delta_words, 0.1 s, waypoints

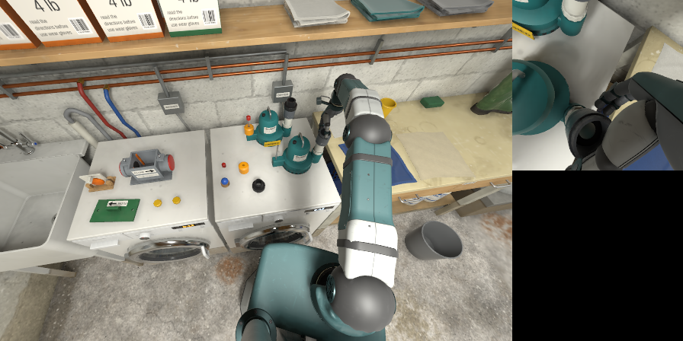R 310 691 628, -6 80 -60, 8 60 79, 83, tips 15 -2 125, 21 95 125, 4 95 125. Base. Head 15 58. Camera 879, 0 85 53, 100 0 0

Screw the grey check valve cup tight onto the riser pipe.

R left 3 near 2 ccw 27 open 1t500500500i500501501m500500500 B500500500 E499500
